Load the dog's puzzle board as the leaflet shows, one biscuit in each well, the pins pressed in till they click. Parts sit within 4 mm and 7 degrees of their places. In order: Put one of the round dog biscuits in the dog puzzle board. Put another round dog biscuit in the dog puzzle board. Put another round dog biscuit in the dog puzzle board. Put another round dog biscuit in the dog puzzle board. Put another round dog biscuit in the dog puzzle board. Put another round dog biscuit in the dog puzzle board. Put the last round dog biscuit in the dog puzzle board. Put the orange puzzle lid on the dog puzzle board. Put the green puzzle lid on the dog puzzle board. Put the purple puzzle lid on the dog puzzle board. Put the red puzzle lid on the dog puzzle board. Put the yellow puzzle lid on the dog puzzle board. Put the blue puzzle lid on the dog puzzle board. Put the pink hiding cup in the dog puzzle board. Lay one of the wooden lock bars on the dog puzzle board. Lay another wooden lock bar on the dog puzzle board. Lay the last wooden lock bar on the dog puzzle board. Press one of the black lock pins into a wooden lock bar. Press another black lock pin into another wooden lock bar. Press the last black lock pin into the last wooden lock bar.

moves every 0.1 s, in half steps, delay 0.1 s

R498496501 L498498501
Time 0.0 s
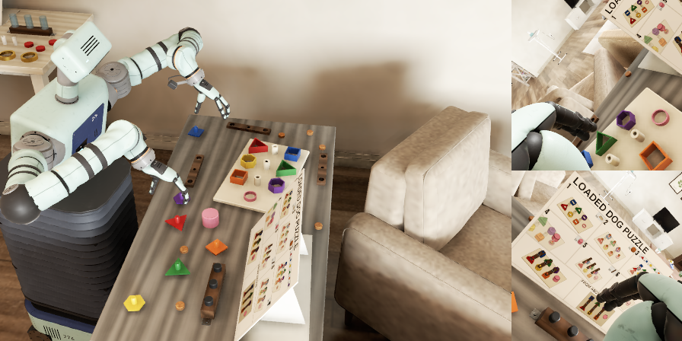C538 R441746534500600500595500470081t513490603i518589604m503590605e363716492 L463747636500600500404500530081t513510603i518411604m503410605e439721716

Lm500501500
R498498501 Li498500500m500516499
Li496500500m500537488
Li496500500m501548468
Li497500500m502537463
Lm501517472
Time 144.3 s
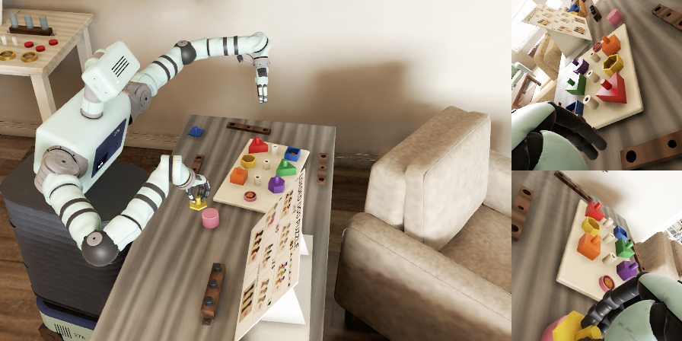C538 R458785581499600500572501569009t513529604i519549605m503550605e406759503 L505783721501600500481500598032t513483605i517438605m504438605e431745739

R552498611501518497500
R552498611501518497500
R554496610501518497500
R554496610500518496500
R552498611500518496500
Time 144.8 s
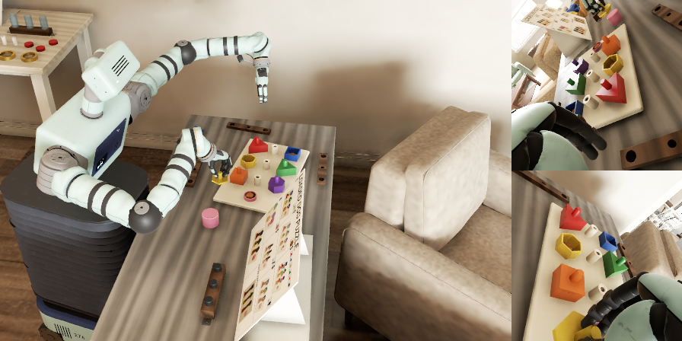C538 R473785611498600500583501555009t513529604i519549605m503550605e427756531 L505783721500600500481500598032t513483605i517438605m504438605e430745739

R553498613501518497500
R552498611501518497500
R551504610500518496500
R550510608500518496500
R540522588500514496500
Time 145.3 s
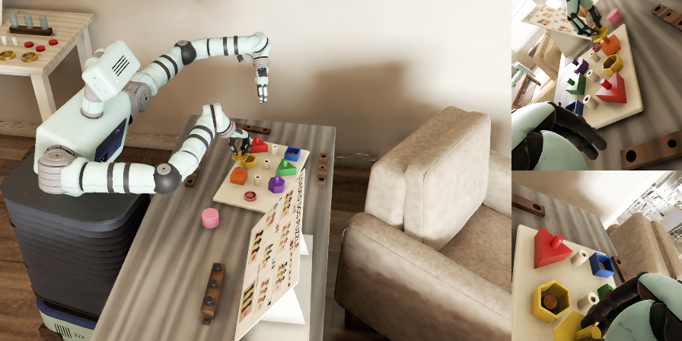C538 R489787644498600500592502539009t513529604i519549605m503550605e433752566 L505783721500600500481500598032t513483605i517438605m504438605e430744739

R524522554501510494500
R508510521
hold
R497498499
hold
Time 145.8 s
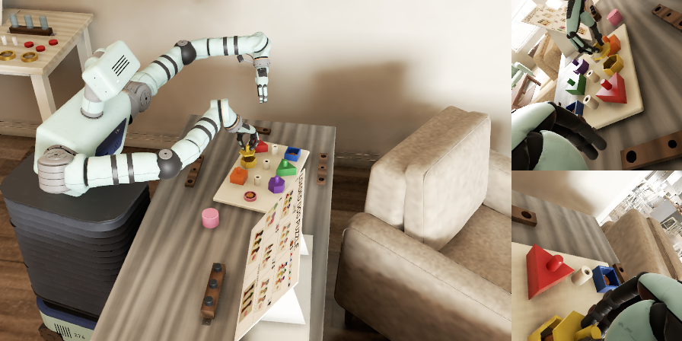C538 R492790649500600500593500536009t513529604i519549605m503550605e432753576 L505783720500600500481500598032t513483605i517438605m504438605e430744739

hold
Ri498492497m501496498
R497496495
L492494498
hold
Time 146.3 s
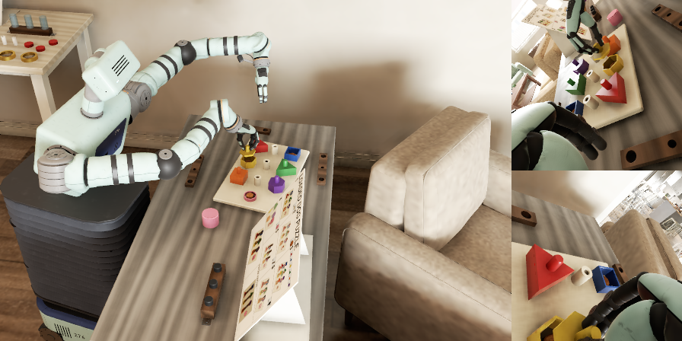C538 R492790649500600500593500536009t513528605i517549605m504550605e432753576 L504783721500600500481500598032t513483605i517438605m504438605e430744739

hold
hold
R498506501503498501500e499496503
R499514506504496500500e498498501
R499516506505496497500e499504503
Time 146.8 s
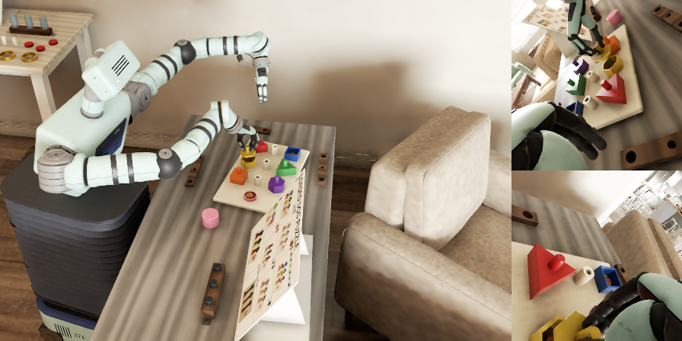C538 R492792650500600502593499538009t513528605i517549605m504550604e432752575 L504783721500600500481500598032t513483605i517438605m504438605e430744739

R499516503506496499500e500506500
R498514501e499504503
R498514501e499502506 L493498497
R497510499e499498506
R496508498e500498504 L494496499
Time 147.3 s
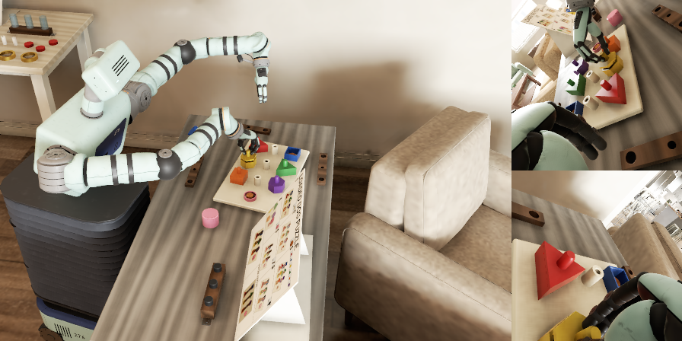C538 R493797651501600505592498539009t513528605i517549605m504550604e432752575 L504783720500600500481500598032t513483605i517438605m504438605e430744739

R496504498
hold
R497498499
hold
hold
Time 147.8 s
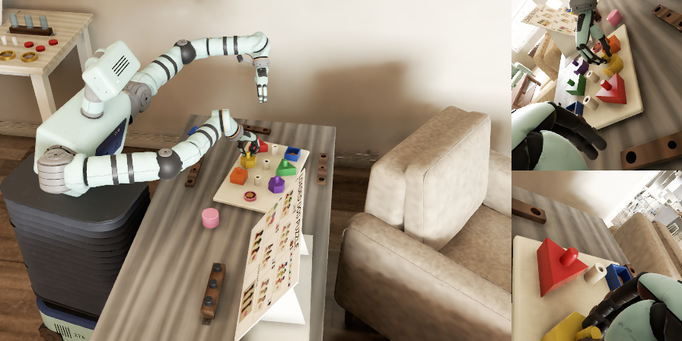C538 R493798651501600505592498539009t513528605i517549605m504550604e432752575 L504783721500600500481500598032t513483605i517438605m504438605e430744739

R496496498t501511496m500497499 Le502514499
Le507534500
Le515556498
Le515568493
Le520566487
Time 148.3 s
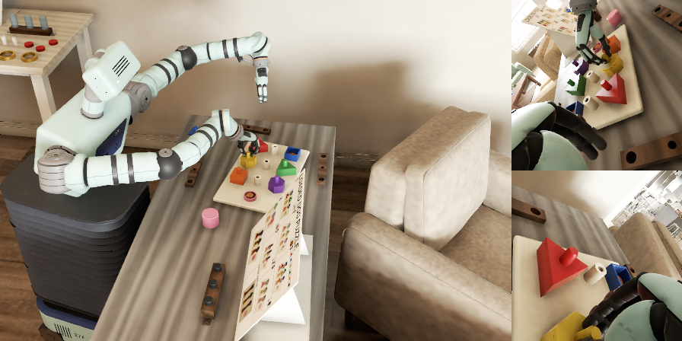C538 R493798651501600505592498539009t513528604i517550605m504550605e432752575 L504783721501600500481501598032t513483605i517438605m504438605e431754739

Le520558483
hold
Le511514491
R496496498
hold
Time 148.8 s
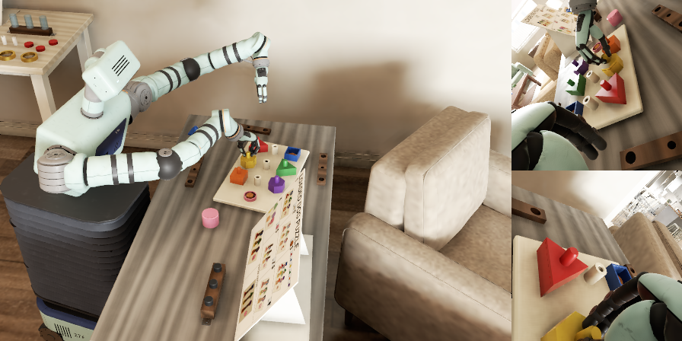C538 R493798651501600505592498539009t513528604i517550605m503550605e432752575 L504783721501600500481500598032t513483605i517438605m504438605e434762737

hold
Rt500506498i500495498m500498499
R497494499t500501500i500499500m500499500 L496494498
Rt500499500i500501500m500501500
R496492498t500499500i500502500m500502500 L494494499
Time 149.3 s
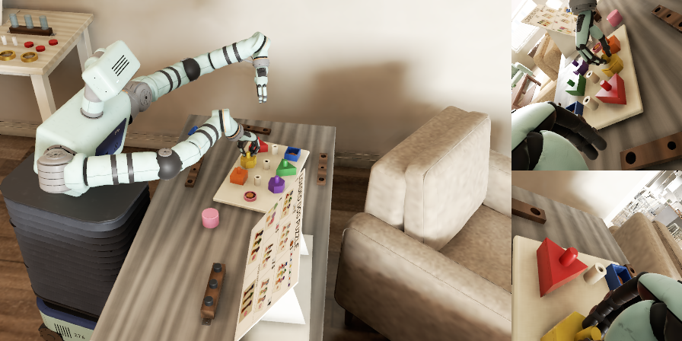C538 R493798651500600505592498539012t513527605i517551606m503551605e432752575 L504783720500600500481500598032t513483605i517438605m504438605e434762737

R495482496t500498500i500502500m500503500 L481498495
R493470493500498500500t500498500i500503500m500503500 L466504490
R485462472499490498500t500493500i500508500m500507500 L448508488
R474464446499482498500t500488500i500513500m500512500 L432510481
R464474419500476500500t500484500i500516500m500517500 L414512475
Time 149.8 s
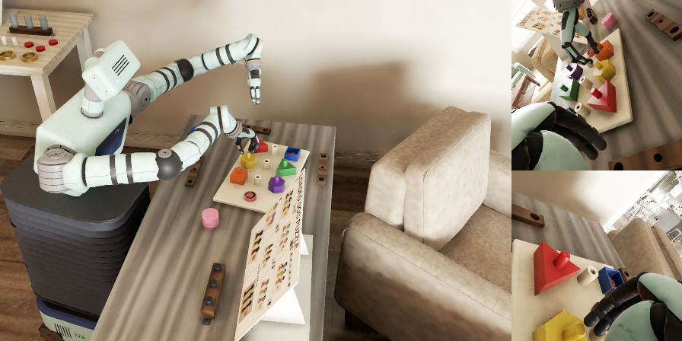C538 R489791642501600504588497548030t513518605i517561606m503561605e433749566 L491785717501600500481500598032t513483605i517438605m504438605e424766742

R457484400498470501500t500482500i500518500m500519501 L402514474499500503500e428544521
R456490393497468502500t500483500i500516500m500516500 L398516471
R456494393497466502500 L398516471
R454496395498466501500 L396516472
R453498393498468501500 L396518472
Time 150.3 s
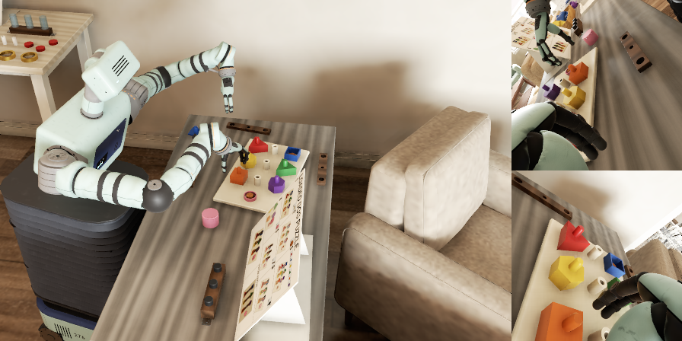C538 R479789616501600503571497570067t513499605i517579606m503579605e428752533 L467790710501600500480500598032t513483605i517438605m504438605e400777746

R453500393498468504500 L398520471e421534494
R454500395498466504500 L402522474e422536487
R456506393497466502500 L419526479e430530485
R456512398498468501500 L438526484e447524483
R463524417498472501500 L462522488
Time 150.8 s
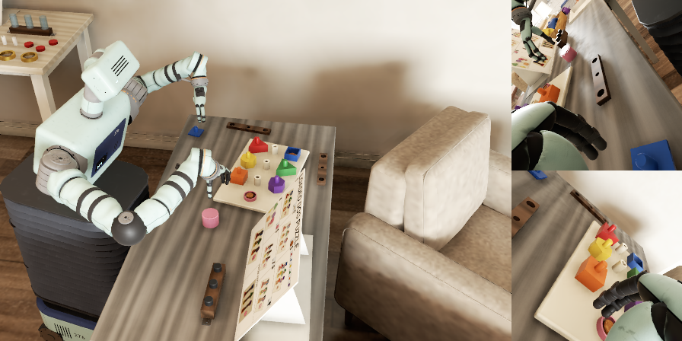C538 R466792585501600501545499589069t513499605i517580606m503580605e412757509 L442797704501600500481500598032t513483605i517438605m504438605e379787742

R475532440498478501500 L481516493
R486528466498486501500 L493508497
R493520485498494501500 L497502499
R495510496498498501500
hold
